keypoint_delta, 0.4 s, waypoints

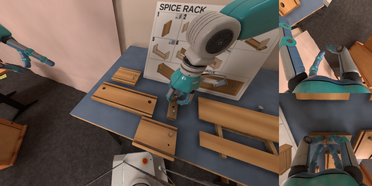R 138 289 203, 0 100 -2, -90 -1 -43, 22, tips 0 -17 123, 17 0 123, 0 18 123, -17 0 123. L -355 173 237, 0 100 1, -1 1 -100, 10, tips 0 12 124, 96 0 109, 0 -11 123, -93 0 111. Base. Head -5 52. Camera 330, 0 79 62, 100 0 0

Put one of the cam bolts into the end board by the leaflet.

R500500500487499494514500507t500508500i492500500m500492500r508500500 L500500500500500496500500505t500500500i500500500m500500500r497500497 B500500500 E499500
